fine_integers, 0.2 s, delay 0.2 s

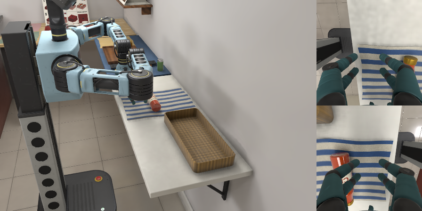R 372 -68 72, 2 -3 -100, -100 0 -2, 40, tips 19 -28 131, 19 28 131, -19 28 131, -19 -28 131. L 334 99 67, 0 1 -100, 100 0 0, 46, tips 19 29 131, 19 -33 132, -19 -33 132, -19 33 132. Base. Camera 131 -1238 730, 24 83 -50, 96 -27 1
37158,-6782,7159,22095,-22162,519,4008,1860,-2797,13101,1857,2831,13114,-1857,2822,13105,-1857,-2813,13091,33446,9948,6672,-22193,-22128,-76,4612,1857,2949,13147,1857,-3283,13156,-1857,-3282,13156,-1857,3287,13154,0,0,0

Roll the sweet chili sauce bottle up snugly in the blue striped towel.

33381,-7105,4378,22213,-22229,62,3572,1860,-2605,13151,1857,2619,13166,-1857,2609,13157,-1857,-2636,13142,33294,7300,4464,-22253,-22185,-21,3434,1857,2565,13147,1857,-2609,13160,-1857,-2608,13160,-1857,2614,13158,-11,-14,-2
